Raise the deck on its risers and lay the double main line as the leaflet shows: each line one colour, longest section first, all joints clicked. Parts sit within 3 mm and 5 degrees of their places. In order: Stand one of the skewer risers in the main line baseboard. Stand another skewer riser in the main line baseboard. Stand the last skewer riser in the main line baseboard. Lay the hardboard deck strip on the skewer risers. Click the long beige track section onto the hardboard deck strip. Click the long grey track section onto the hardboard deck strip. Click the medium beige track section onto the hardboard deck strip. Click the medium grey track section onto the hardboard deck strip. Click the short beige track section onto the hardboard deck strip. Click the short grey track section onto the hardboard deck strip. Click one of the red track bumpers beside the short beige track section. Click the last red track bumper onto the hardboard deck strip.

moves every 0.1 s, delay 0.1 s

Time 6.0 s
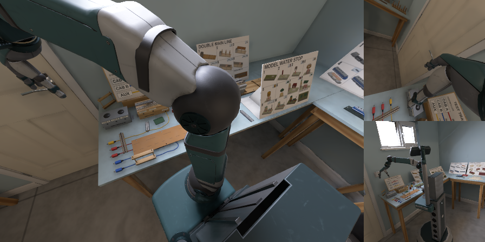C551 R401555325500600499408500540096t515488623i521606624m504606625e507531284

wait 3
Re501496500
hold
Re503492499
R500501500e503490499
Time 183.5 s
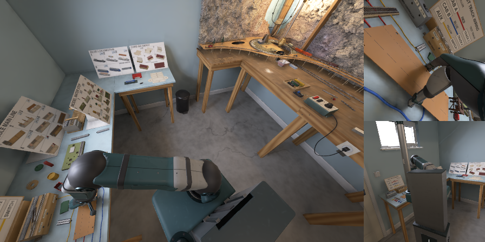C551 R363710272494598520405500469094t515491624i521601626m504599625e440583276

hold
Rt500501501m500501500
Rt500509502i500499500m500499500
Rt500514503i500495501m500498500
Rt500517503i500494502m500495500
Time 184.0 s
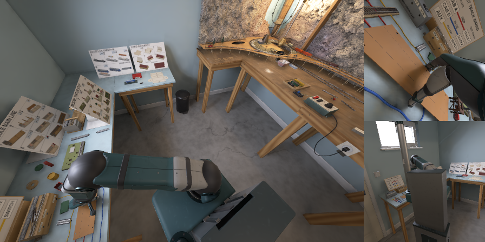C551 R363710272494598520405500469092t515492624i521600626m504597625e440583276

hold
Rm500495500
R500498500m500494500
R500495500t501512501i500494501m500493500
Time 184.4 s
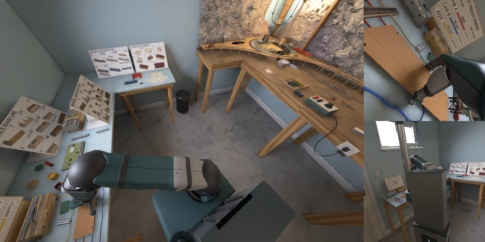C551 R363710272494598520405500469089t515495625i521600626m504598625e440583276

R500491500
R500487500
R501484500
R501483500
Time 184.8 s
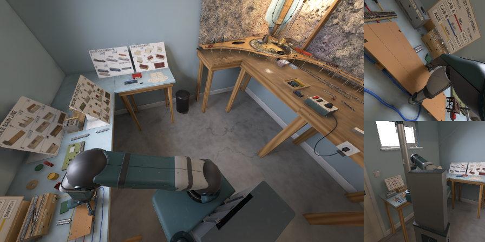C551 R363706272494598520405500469088t516495624i521599626m504598625e441581276

R500485500
R500489500t499512502
R500494500
hold
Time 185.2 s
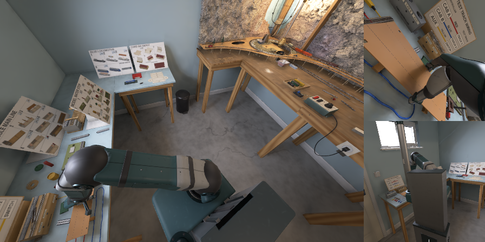C551 R363700272494598520405500469088t516495625i521599626m504598625e443576276

R500499500
hold
hold
hold
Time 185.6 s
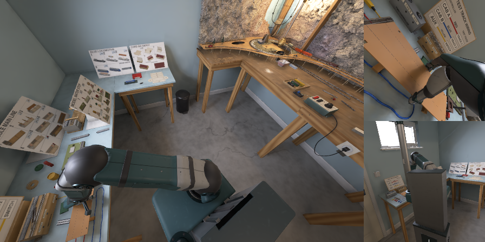C551 R363700272494598520405500469088t516495625i521599626m504598625e444576276

R500489500
R500477500
R501465501499501500500
R502458501
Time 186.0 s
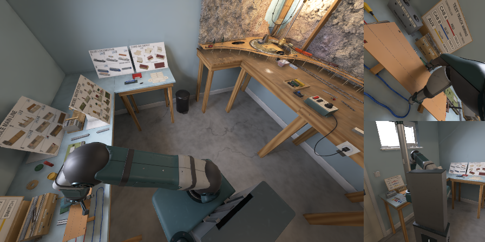C551 R363694272494598520405500469088t516495625i521599626m504598625e445572276

R503451502499502499500
R505447502498503498500
R507444503497504497500
R508444504497505497500
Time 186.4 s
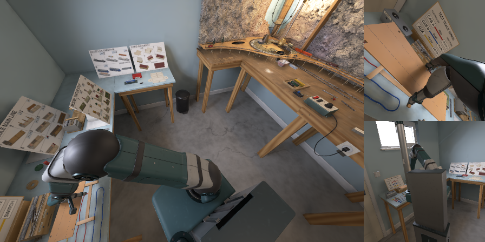C551 R365673273496598518404501473088t516495625i521599626m504598625e455560277

R510445505496507496500
R513446506494509495500
R517447507493512494500
R519449508492514493500
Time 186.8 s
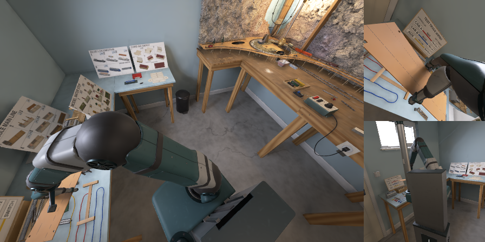C551 R370649274503599511401505484088t515495625i521599626m504598625e468547278

R521456509492515493500
R522462509492516493500
R523469509492516492500
R523474509493516492500t499511502
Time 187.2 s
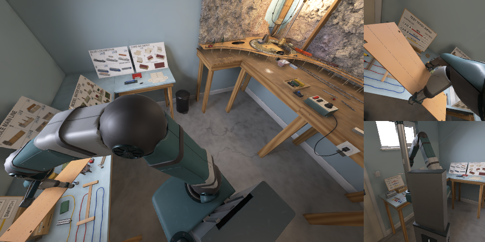C551 R381630277515599495401515508088t515495625i521599626m504598625e483538280

R522479509493516493500
R522482508493517493500
R523485508493517493500
R523487508494517493500
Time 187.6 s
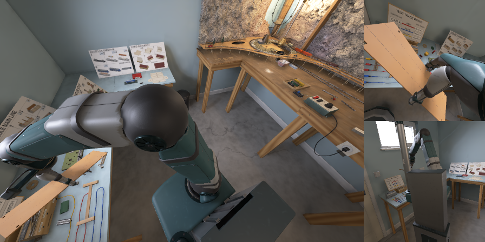C551 R391622280521596480408526530088t515495625i521599626m504598625e491535281

R523490508494517493500
R523491508494517493500
R523493507495517493500
R524495506495517493500
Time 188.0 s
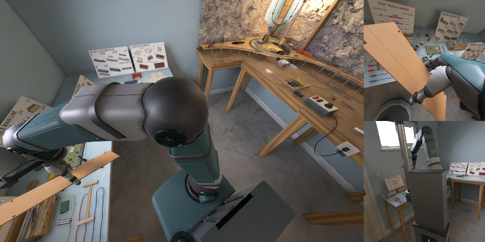C551 R399618282523592468420537547088t515495625i521599626m504598625e496533281

R523496507495517493500
R524497507496518493500
R524498506496518493500
R524500505496517493500
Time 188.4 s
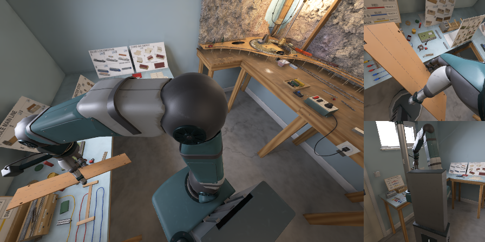C551 R411616284521586454441549565088t515495625i521599626m504598625e504532281

R524501505497517493500
R524502505497517493500
R524504505498517493500
R522505504498516494500
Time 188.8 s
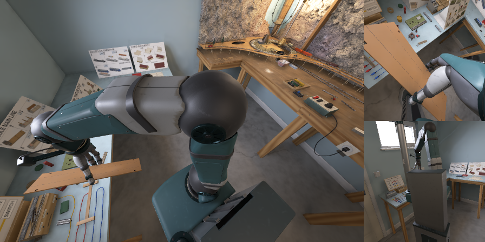C551 R420617285517583446461556573088t515495625i521599626m504598625e508531281

R519507503498514494500
R517509503499512495500
R513512502499509496500
R509513501499506497500
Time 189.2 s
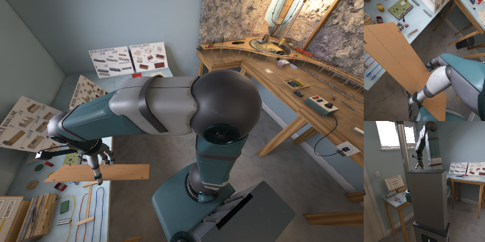C551 R428621286512580441483560578088t515495625i521599626m504598625e512530280

R505508501500503499500
R501503501500501500500
hold
hold
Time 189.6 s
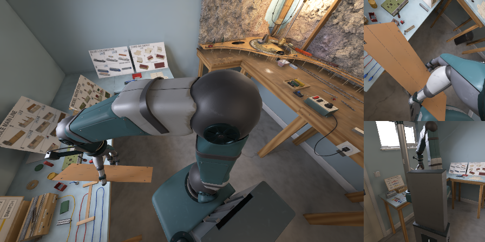C551 R429624287511580441486560579088t515495625i521599626m504598625e512530280

R500499500
hold
hold
R500499499
hold
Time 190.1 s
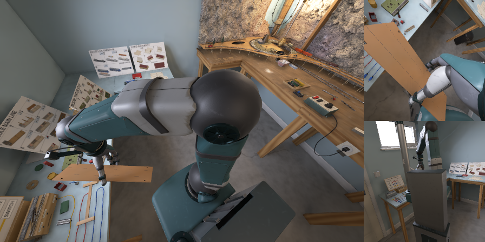C551 R429623286511580441485560579088t515495625i521599626m504598625e512530280

Rt501511502m500493501
hold
hold
B501500500
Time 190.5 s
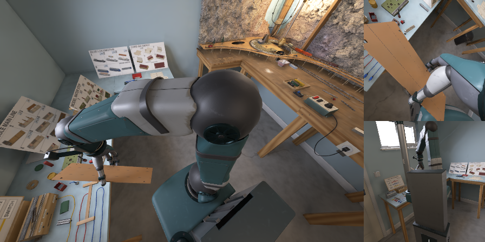C551 R429623286511580441485560579088t516495625i521599626m504598626e512530280

B505500500
B511500501
B517500502
B522500503
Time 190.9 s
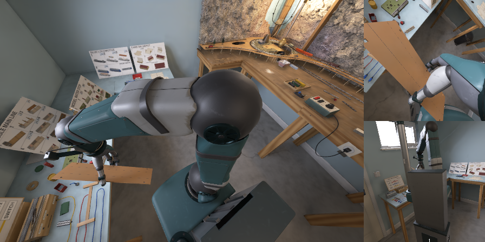C551 R429623286511580441485560579088t516495625i521599626m504598626e512530281

B527500504
B532500505
B538500506
B543500507
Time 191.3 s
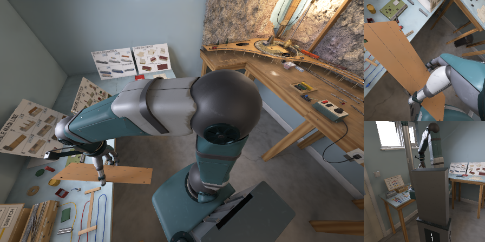C551 R429623286511580441485560579088t516495625i521599626m504598626e512530281

B547500507
Rt499510501 B552500507
B556501508
B559501509
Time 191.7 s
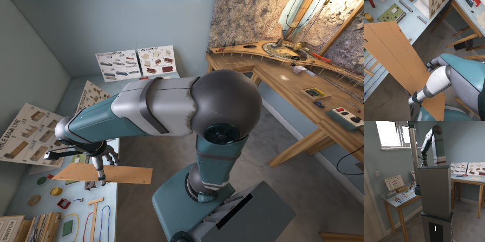C551 R429623286511580441485560579088t515495625i521599626m504597626e512530281

B563501508
B566500507
B569501508
B571501510
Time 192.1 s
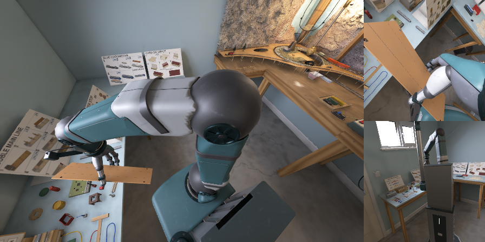C551 R429623286511580441485560579088t515495624i521599626m504597626e514530277

B572501510
B573501508
B575501509
B576501509
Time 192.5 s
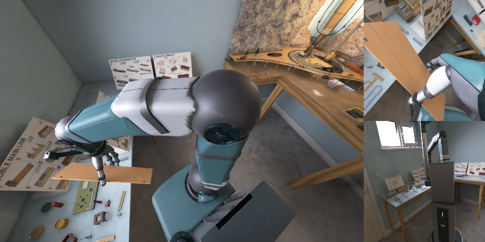C551 R429623286511580441485560579088t515495624i521599626m504597626e514530277

B576501510
B575501510
B574501509
B574501509
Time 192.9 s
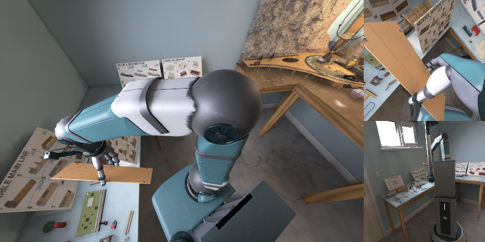C551 R429623286511580441485560579088t515495624i521599626m504597626e512530280

B572501509
B570500509
B567500508
B565500509
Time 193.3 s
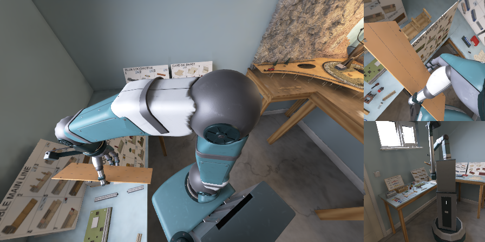C551 R429623286511580441485560578088t515495624i521599626m504597626e512530280

B562501510
B558501509
B554500507
B550500505
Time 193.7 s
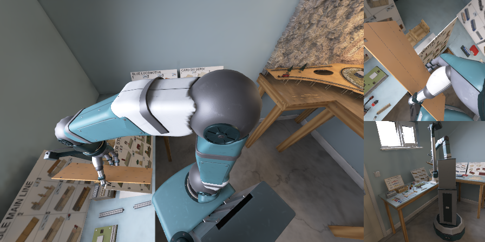C551 R429623286511580441485560578088t515495624i521599626m504597626e514530278

B545500506
B541500506
B536500505
B531500505
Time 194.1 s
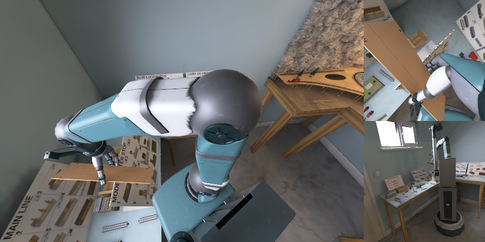C551 R429623286511580441485560578088t515495624i521599626m504597626e513530279

B525500504
B520500503
B514500502
B509500502
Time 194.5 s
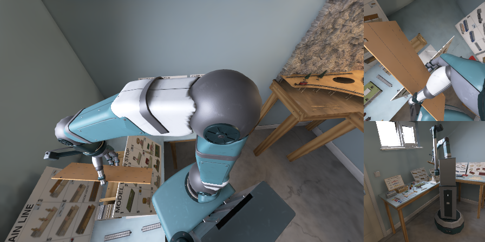C551 R429623286511580441485560578088t515495624i521599626m504597626e512530280

hold
hold
R499500500
R491500501500503499500
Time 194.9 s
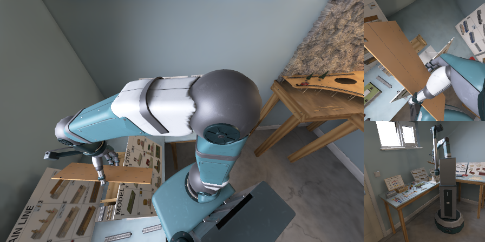C551 R429623286511580441485560579088t515495624i521599626m504597626e512530281

R482500503500507497500
R474500504499511495500
R470500505500513494500
R468501505500515493500
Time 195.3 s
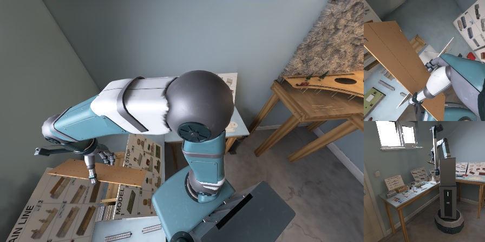C551 R419623288508579439501561579088t515495624i521599626m504597626e500532283

R467502506500517493500
R469502506501517493500
R471502506501517493500
R474502506502517492500
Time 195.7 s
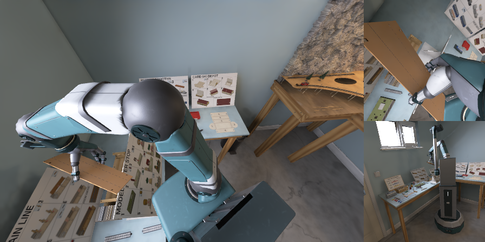C551 R407624290502579439523559577088t515495624i521599626m504597626e488536285

R477503505502517492500
R479504505503517492500
R481505505504517492500
R484506506504517492500
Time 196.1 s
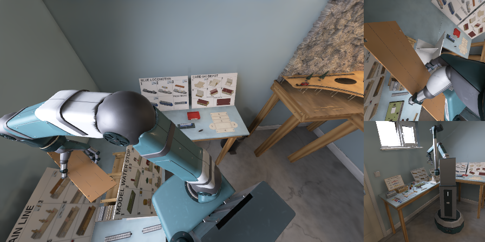C551 R397625292497581442549552570088t515495624i521599626m504597626e474543287

R486507506504516492500
R488508505505516492500
R489509504505516492500
R491511504506516492500
